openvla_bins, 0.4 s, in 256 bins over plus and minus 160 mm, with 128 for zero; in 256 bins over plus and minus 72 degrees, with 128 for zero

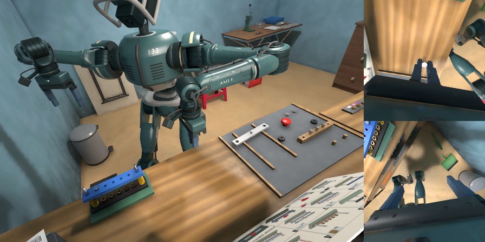R -450 -71 708, 13 79 60, -97 -3 24, 110. L 42 74 633, 13 79 60, -41 -51 75, 14. Base. Camera 623, -13 -79 -60

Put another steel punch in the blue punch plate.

128 128 128 128 128 128 255 56 145 113 128 127 128 18 128 128 128
